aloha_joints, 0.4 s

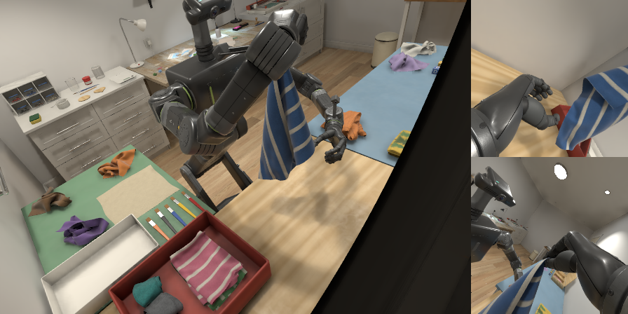R joints 97 15 -31 53 139 -103 -42, 417 -58 1386, -36 59 -72, -37 62 69, 0, tips 13 42 126, 20 51 126, 4 50 127, -12 47 122, -27 49 109. L joints 27 47 -42 106 134 -22 8, 451 65 1001, -14 -99 0, -99 14 0, 46, tips 14 -17 124, 21 -77 125, 4 -77 125, -12 -78 122, -27 -80 109. Torso joints 309. Base. Camera 841 -563 1619, -63 44 -64, 68 72 -17
[0.463, 0.817, -0.725, 1.850, 2.331, -0.377, 0.137, 0.48, 0.014, -0.017, 0.124, 0.021, -0.077, 0.125, 0.004, -0.077, 0.125, -0.012, -0.078, 0.122, -0.027, -0.080, 0.109, 1.700, 0.254, -0.544, 0.919, 2.422, -1.800, -0.738, 0.00, 0.013, 0.042, 0.126, 0.020, 0.051, 0.126, 0.004, 0.050, 0.127, -0.012, 0.047, 0.122, -0.027, 0.049, 0.109, 0.309, 0.000, 0.000, 0.000]

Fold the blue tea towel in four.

[0.463, 0.817, -0.725, 1.849, 2.331, -0.377, 0.137, 0.48, 0.015, -0.016, 0.124, 0.021, -0.077, 0.125, 0.004, -0.077, 0.125, -0.012, -0.078, 0.122, -0.027, -0.080, 0.109, 1.701, 0.254, -0.544, 0.918, 2.422, -1.800, -0.738, 0.00, 0.018, 0.068, 0.116, 0.020, 0.036, 0.120, 0.005, 0.041, 0.123, -0.012, 0.047, 0.122, -0.027, 0.049, 0.109, 0.309, 0.000, 0.000, 0.000]
